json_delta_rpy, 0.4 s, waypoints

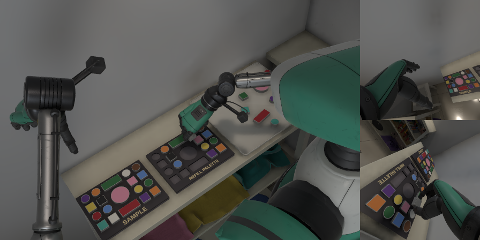R 511 -135 56, 33 -4 -94, 12 99 1, 12, tips 15 28 125, 15 65 126, 7 45 62, -10 42 56, -22 42 51. L 499 262 470, 0 0 -100, -100 0 0, 96, tips 15 12 123, 21 -106 124, 4 -106 125, -13 -107 122, -28 -104 102. Base. Camera -58 442 1096, 47 -44 -77, -74 -67 -7

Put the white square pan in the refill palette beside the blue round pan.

{"right": {"position": {"x": -45.0, "y": 74.9, "z": 1.0}, "rotation": {"roll": 0.5, "pitch": 0.2, "yaw": -3.1}, "grip": 0.00, "thumb": {"thumb_x": 0.8, "thumb_y": 12.1, "thumb_z": -2.8}, "index": {"index_x": 1.8, "index_y": -11.7, "index_z": -3.1}, "middle": {"middle_x": 0.0, "middle_y": 0.0, "middle_z": -0.1}, "ring": {"ring_x": -1.0, "ring_y": 0.8, "ring_z": -0.9}, "little": {"little_x": 0.5, "little_y": -0.4, "little_z": 0.1}}, "left": {"position": {"x": -0.1, "y": 0.0, "z": -0.2}}, "base": {"forward": 0.1, "left": 0.0, "turn_left": 0.0}}
